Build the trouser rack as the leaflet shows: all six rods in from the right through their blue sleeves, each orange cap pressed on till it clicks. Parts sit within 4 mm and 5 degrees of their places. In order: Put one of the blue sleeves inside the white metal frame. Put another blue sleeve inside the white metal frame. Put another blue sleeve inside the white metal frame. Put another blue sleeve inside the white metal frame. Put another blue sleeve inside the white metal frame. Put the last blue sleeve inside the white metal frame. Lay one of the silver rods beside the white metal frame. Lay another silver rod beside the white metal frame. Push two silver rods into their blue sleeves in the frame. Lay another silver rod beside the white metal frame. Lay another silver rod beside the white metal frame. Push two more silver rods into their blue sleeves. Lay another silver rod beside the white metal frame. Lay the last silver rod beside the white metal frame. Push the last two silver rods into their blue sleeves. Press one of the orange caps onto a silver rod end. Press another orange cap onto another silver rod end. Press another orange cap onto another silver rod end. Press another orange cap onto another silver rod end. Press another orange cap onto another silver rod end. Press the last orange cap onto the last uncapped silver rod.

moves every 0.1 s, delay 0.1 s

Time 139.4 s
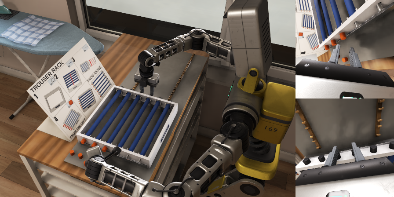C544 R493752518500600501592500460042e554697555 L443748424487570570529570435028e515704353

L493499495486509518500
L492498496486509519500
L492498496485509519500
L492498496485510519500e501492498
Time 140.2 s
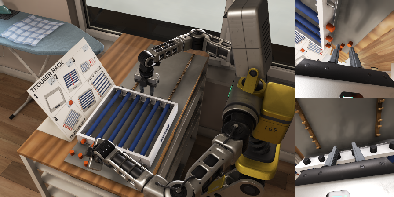C544 R493752518500600501592500460042e554697555 L436746420459580543474535410028e516700352

L491503498486510519500
L491508499487508517500
L492513500489506514500
L494512501493505509500
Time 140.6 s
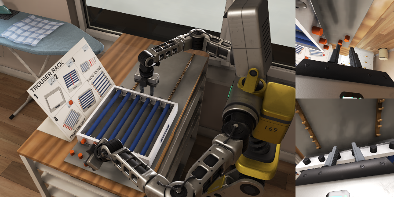C544 R493752518500600501592500460042e554697555 L432749420442574533455504411028e516701352

L497506500
L500502500500500501500
hold
L500500500500500500500
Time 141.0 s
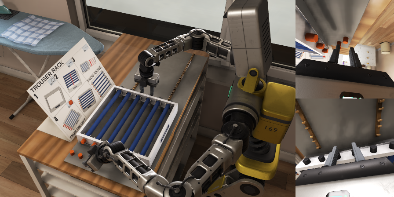C544 R493752518500600501592500460042e554697555 L432750420440573532453500412028e516701352

L498505500
L494513503
L492518504
L492519504
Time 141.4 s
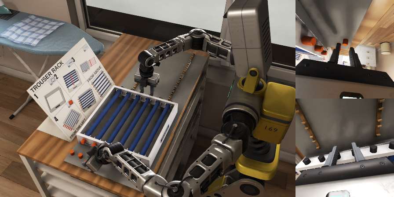C544 R493752518500600501592500460042e554697555 L430755421440573532452500412028e514703354

L494514503
L497507502
hold
hold
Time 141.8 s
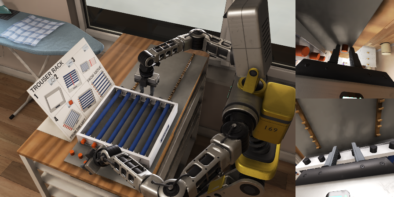C544 R493752518500600501592500460042e554697555 L428759422440573532453500412028e513704356

L500500500500500500472
hold
hold
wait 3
L501488500505497494500
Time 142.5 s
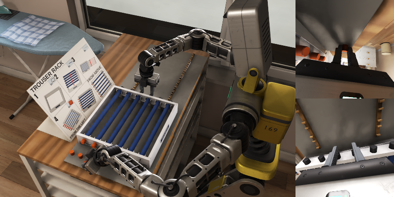C544 R493752518500600501592500460042e554697555 L428759422440573532453500412017e513704356

L504478500511493488500
L509481499514491484500
L513491498515490482500
L516497497516490481500
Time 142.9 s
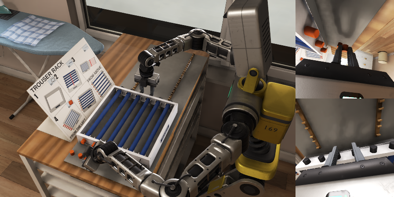C544 R493752518500600501592500460042e554697555 L430752422448577538462519409017e513703355

L518501497517490481500
L519501496517489481500
L519501497517489481500
L518501498517490481500
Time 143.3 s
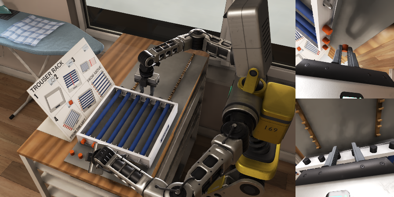C544 R493752518500600501592500460042e554697555 L438751421463578550486549414017e517703351

L518501497516490481500
L518500497516490481500
L518500497517490481500
L517500497517490481500
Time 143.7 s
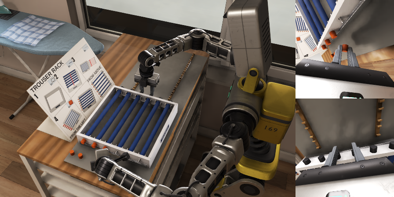C544 R492752518500600501592500460042e554697555 L446751420476572565516569429017e521703348

L517499498517490481500
L517499501517490481500
L516499504516490482500
L513498511514491484500
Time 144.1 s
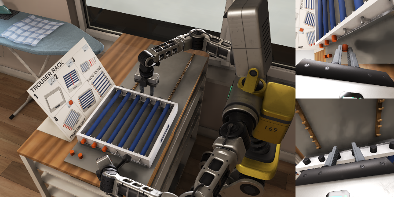C544 R492752518500600501592500460042e554697555 L453751419483559579547575454017e526703344

L509498514511493487500
L505500510506496493500
L502501504
hold
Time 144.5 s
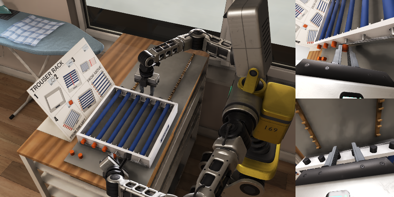C544 R492752518500600501592500460042e554697555 L458751424484548586565571472017e527703343

hold
hold
L501500502
L502500503
L502500504
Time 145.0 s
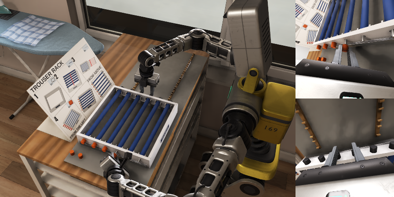C544 R492752518500600501592500460042e554697555 L458751425484548586565571472017e527703343

L501500504
L501500504
L502500504
L502500504
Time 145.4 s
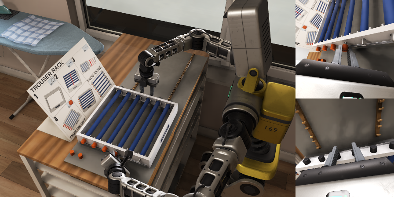C544 R492752518500600501592500460042e554697555 L459750426484548586564571472017e527703344

L502500504
L502500504
L501500503
L501500503
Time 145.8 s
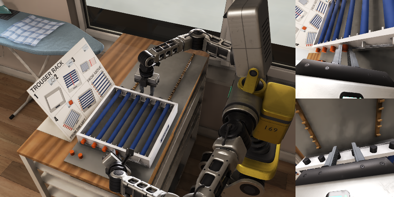C544 R492752518500600501592500460042e554697555 L460750428484548586565571472017e527703344

hold
hold
L501500502501500499514
L501500502501500499511
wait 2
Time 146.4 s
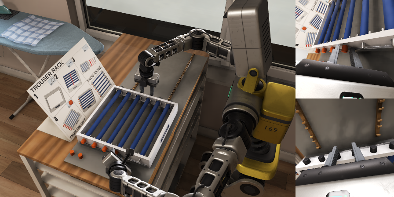C544 R492752518500600501592500460042e554697555 L460750429485548586565571472027e526704344

L500498494
R499500498 L499494483
L498493479497502503500
L497496485493505508500
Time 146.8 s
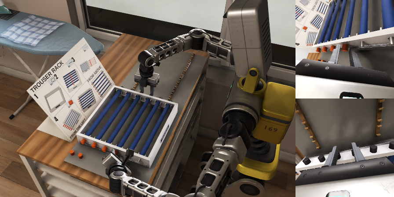C544 R492752518500600501592500460042e554697555 L460749424485548586565571472028e529702342

L495498492490508512500
L491499496488510514500
L486499500486511516500
L482499503486511517500
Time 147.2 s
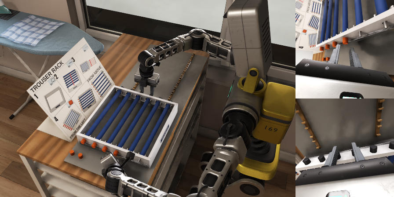C544 R492752518500600501592500460042e554697555 L458748421485557581549575456028e528702343

L481499505486512517500
L480499505485512516500
L479498505485511516500
L479498505486511517500
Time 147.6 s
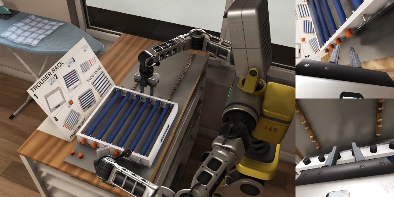C544 R492752518500600501592500460042e554697555 L449747423483570569520571433028e521704348

L480498506486511517500
L480498506486511517500
L479498505486511517500
L478497504486511517500e489495512
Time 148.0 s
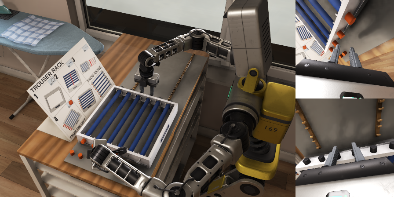C544 R492752518500600501592500460042e554697555 L440746425474579556490556418028e514704354

L479497505486511517500
L479496505486511517500
L480500505486511516500
L481504505486511516500
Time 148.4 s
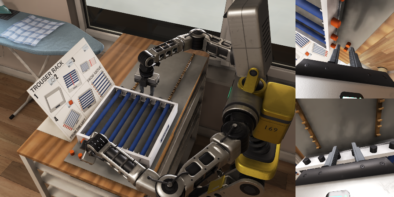C544 R492752518500600501592500460042e554697555 L431745427462581544464531412028e509703360

L485509504487510515500
L490513503489508513500
L494513502493505509500
hold
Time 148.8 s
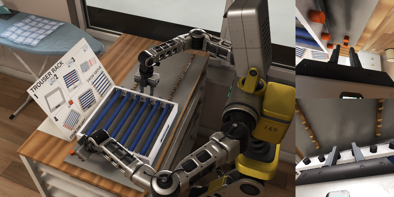C544 R492752518500600501592500460042e554697555 L424749429450579534446502416028e507704363

L500501500500501501500
hold
hold
L496509502
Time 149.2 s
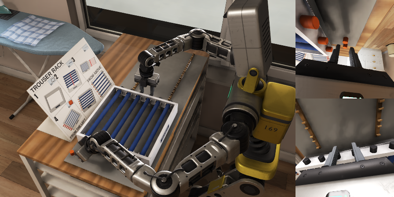C544 R492752518500600501592500460042e554697555 L424750429448579534445500417028e507705363

L493518504
L492521504
L493518504
L496511502
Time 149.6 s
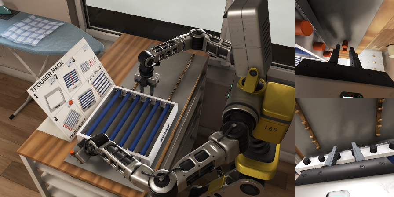C544 R492752518500600501592500460042e554697555 L421756431449579534445500417028e505707366

hold
hold
L500500500500500500472
hold
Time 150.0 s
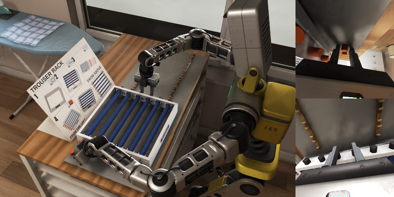C544 R492752518500600501592500460042e554697555 L420758431449579534445500417028e505708367

hold
hold
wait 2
R505500502 L501490499503496494500
R513500505 L504481499507492488500
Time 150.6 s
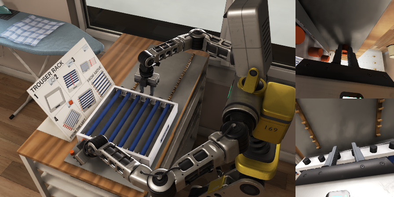C544 R493752518500600500592500460042e554697555 L421758431449579534445501416017e505708367

R522500501 L511481497511490484500
R527500493 L519489494512488482500
R528499488 L524495490513488481500e509495485
R528499488 L528499489513488481500e510496483
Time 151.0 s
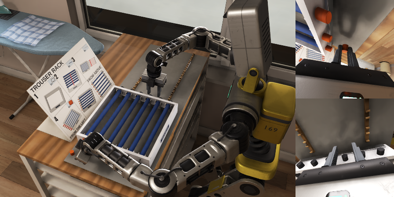C544 R503752516499600500592501461042e559698561 L426751429463584541463527411017e505706366

R528500489 L529501488513488481500e513498481
R527500488 L530502488513488480500
R521500487 L529501489513488480500
R513500488 L528501489512488481500
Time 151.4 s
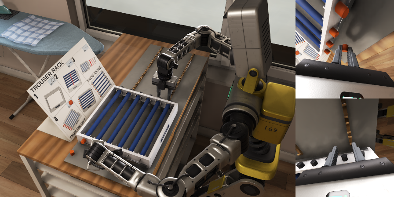C544 R515752511499600500592501460042e563698565 L441752424481582554496554416017e513705356

R505500490 L528501489512488481500
R500500491 L528500488513488481500
R498500495 L527500488513488481500
L527499489513488481500
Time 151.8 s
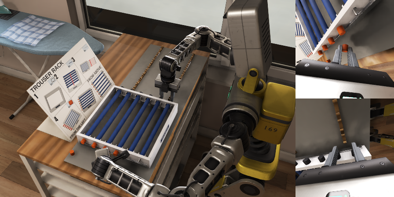C544 R516752507500600500592501460042e562698564 L452752419491576565524565428017e519704350

L528499489513488480500
L527500490513488480500
L524500494513488481500
L521499500512489482500
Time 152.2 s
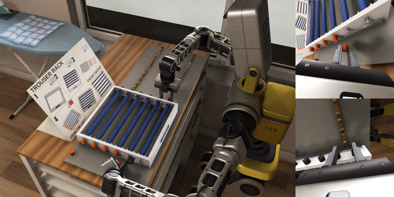C544 R516752507500600500592500460042e562698563 L464751415498563578555566449017e528702343

L516498508511490484500
L510498513509492487500
L504499509505496493500
hold
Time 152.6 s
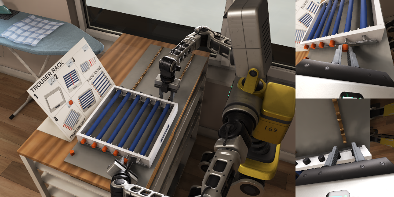C544 R516752507500600500592500460042e562698563 L470751419499551586575558467017e532701340

hold
L500501500
hold
L501500502
L502500503
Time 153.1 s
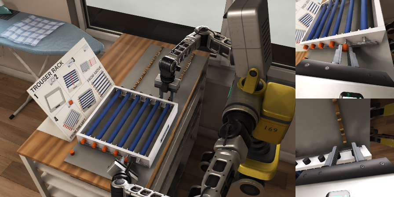C544 R516752507500600500592500460042e562698563 L470751419499550586575557467017e532701340

R499500499 L502500504
L502500504
L502500504
L501500504
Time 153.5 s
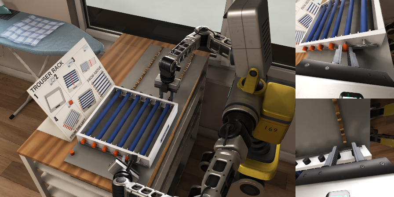C544 R516752507500600500592500460041e562698563 L471751421499550586575558467017e532701340

R499500498 L501500504
L502500504
L502500504
L502501504
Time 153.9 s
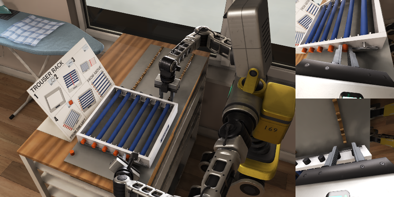C544 R516752507500600501592500460042e562698563 L471751423499550586575558467017e531701341

R499500498499500500500
hold
hold
L501500502500500500514
L501500502500500500511
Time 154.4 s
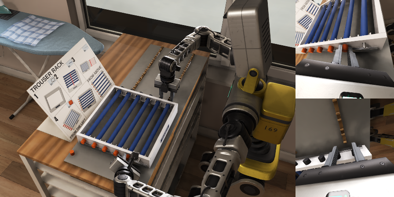C544 R516752507500600500592500460042e562698563 L472751423498550586575558468017e531701340

hold
hold
L499498494
L497494483
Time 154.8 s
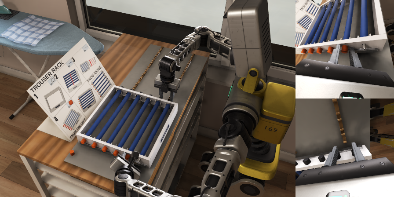C544 R516752507500600500592500460042e562698563 L472751424499551586575558468028e531701340

L496493479499502503500
L497496486496506508500
L494498493493509514500
L489499497492511518500
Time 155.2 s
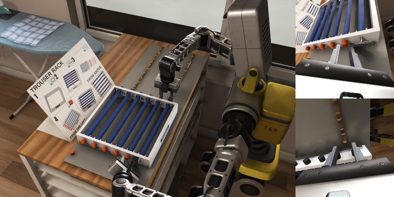C544 R516752507500600500592500460042e562698563 L471748417499553585570561463028e533699339

L482499501491513520500
L475499506491513520500
L471499508491512520500
L470499509491513520500e478506516
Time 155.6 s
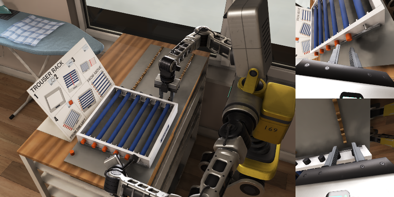C544 R516752507500600500592500460042e562698563 L463748417497563577542571444028e528702342

L470499509490513520500e478503517
L470499509490512520500
L469499508491512520500
L469498508491512520500
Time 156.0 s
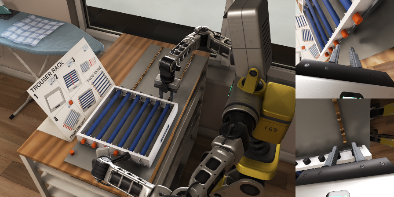C544 R516752507500600500592500460042e562698563 L450747421491572568508569428028e519704350

L469498509491512520500
L469498509491513520500
L469498509491513520500
L469497509491512520500
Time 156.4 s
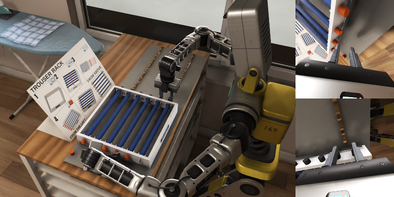C544 R516752507500600500592500460042e562698563 L436746425481577561473555421028e511706358

L469497509491512520500
L469497509491512521500
L471500509491512521500
L475505508491512520500
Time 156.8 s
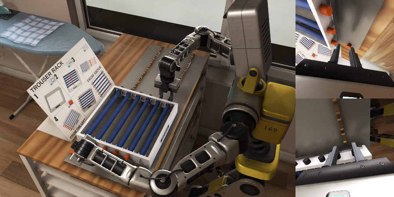C544 R516752507500600500592500460042e562698563 L423745429468577555444531423028e505706367

L482510507491511518500
L489514505493509515500
L495512503496507511500e502502498
L498505501498503505500e502500498
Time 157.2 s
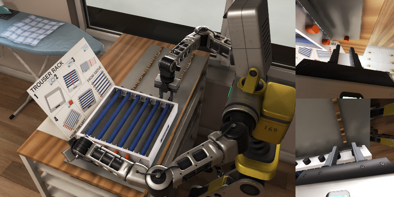C544 R516752507500600500592500460042e562698563 L414749432457574551427504432028e502709371

Le500499500
hold
hold
L497509503
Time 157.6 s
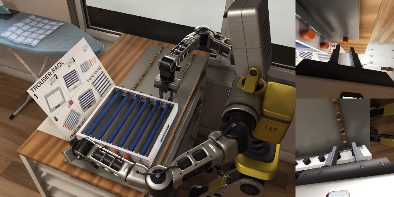C544 R516752507500600500592500460042e562698563 L414750433455573551425500434028e503709371

L494518506
L494520507
L494517506
L496511503
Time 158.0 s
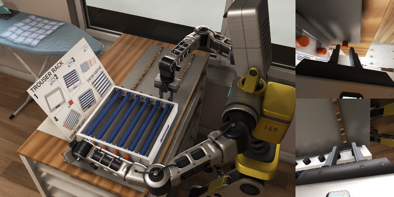C544 R516752507500600500592500460042e562698563 L412756435455573551425500434028e501711375

L499504501
hold
hold
hold
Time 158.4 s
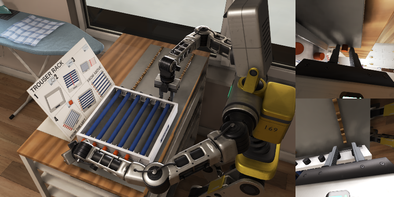C544 R516752507500600500592500460042e562698563 L411758436455573551425500434028e501713376

L500500500500500500472
hold
hold
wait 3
L501489499503496494500
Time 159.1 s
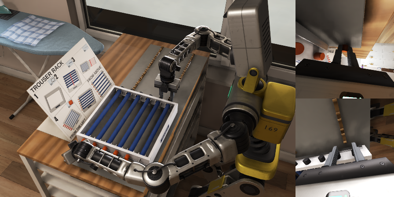C544 R516752507500600500592500460042e562698563 L411758436455573551425500434017e501713376

L504479498507491487500
L515481494510488483500
L526489489511487481500
L535495485511486479500
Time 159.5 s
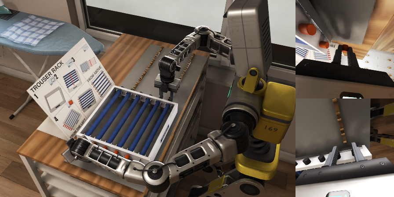C544 R516752507500600500592500460042e562698563 L414752435461575553435518426017e501710375

L540500483511486479500e519494466
L542502482511486479500
L542501482512487479500
L542501483512487479500
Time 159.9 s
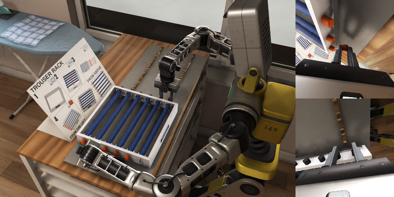C544 R516752507500600500592500460042e562698563 L431751428472576558462547420017e509708360

L541501483512486479500
L541501483511486479500
L541501482511486479500
L541500483512486479500
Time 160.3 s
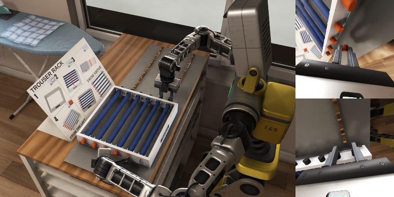C544 R516752507500600500592500460042e562698563 L451751420482572567501569427017e525703345

L541500483512487479500
L541500482511487479500
L540500483511486479500
L536500489512486480500
